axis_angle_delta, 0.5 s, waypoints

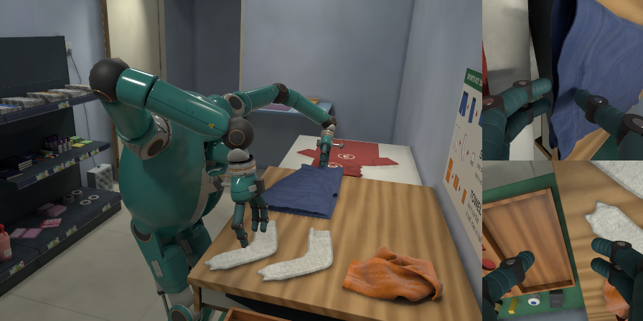R 449 -382 1022, 18 1 -98, 1 100 1, 59, tips 0 -38 146, 12 37 147, -12 38 146. L 370 548 881, 13 -70 -70, 12 -69 71, 23, tips 0 21 145, 12 -20 147, -12 -19 146. Base. Camera 776 -1109 1476, -42 85 -33, 89 45 3

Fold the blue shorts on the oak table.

right position: 0.0 0.0 0.0; gripper: 5.9; thumb: 0.0 0.0 0.0; index: 0.0 0.0 0.0; middle: 0.0 0.0 0.0
left position: 0.4 -2.2 0.0; gripper: 2.3; thumb: 0.0 0.0 0.0; index: 0.0 0.1 0.0; middle: 0.0 0.0 0.0
base: 0.0 0.0 0.0
